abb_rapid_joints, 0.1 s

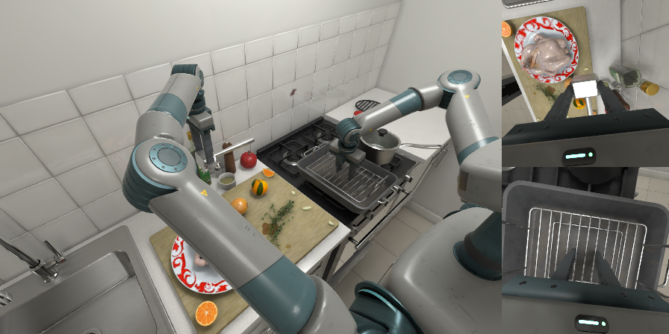R joints 119 42 -125 121 -86 80 -26, 524 -291 69, 3 -26 -97, -99 -13 0, 47. L joints 127 27 -120 67 -56 93 -49, 702 248 298, 0 0 -100, 99 14 0, 62. Torso joints 697. Base. Camera 79 406 788, 66 -35 -67, -50 -86 -4
T_ROB_R: MoveAbsJ [119.0,42.2,-125.3,121.1,-85.7,80.3,-25.7], vmax, fine, tool0;
T_ROB_R: g_MoveTo 47.5;
T_ROB_L: MoveAbsJ [126.7,26.6,-120.2,67.1,-56.2,92.5,-49.5], vmax, fine, tool0;
T_ROB_L: g_MoveTo 61.7;
Set_torso [696.5];
Set_base [0.0,0.0,0.0];

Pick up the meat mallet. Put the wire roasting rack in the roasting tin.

T_ROB_R: MoveAbsJ [115.5,42.8,-123.9,121.5,-88.7,80.6,-24.4], vmax, fine, tool0;
T_ROB_R: g_MoveTo 37.4;
T_ROB_L: MoveAbsJ [126.8,26.7,-120.2,67.3,-56.1,92.4,-49.4], vmax, fine, tool0;
T_ROB_L: g_MoveTo 52.6;
Set_torso [697.5];
Set_base [0.1,0.0,0.0];
